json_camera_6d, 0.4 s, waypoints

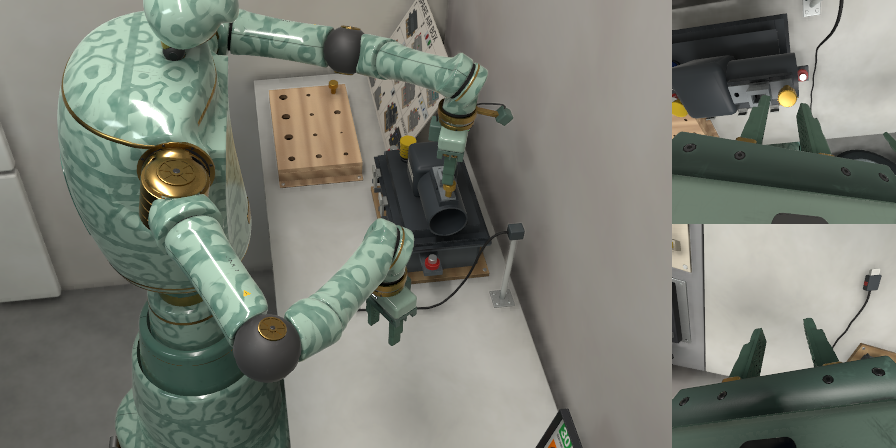R 84 182 1518, 2 70 71, -61 -56 56, 46. L 214 -100 1631, -1 70 71, -22 69 -69, 33. Base. Camera 1397, -1 -70 -72
{"right": {"position": [0.084, 0.182, 1.518], "rotation": [-0.793, 0.443, -0.417, -0.608, -0.557, 0.565], "gripper": 0.046}, "left": {"position": [0.214, -0.100, 1.631], "rotation": [0.974, 0.164, -0.154, -0.224, 0.693, -0.685], "gripper": 0.033}, "base": [0.000, 0.000, 0.000]}

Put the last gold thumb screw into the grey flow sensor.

{"right": {"position": [0.084, 0.182, 1.518], "rotation": [-0.793, 0.443, -0.417, -0.608, -0.557, 0.565], "gripper": 0.046}, "left": {"position": [0.162, -0.186, 1.737], "rotation": [0.999, -0.023, 0.024, 0.033, 0.711, -0.702], "gripper": 0.040}, "base": [0.000, 0.000, 0.000]}
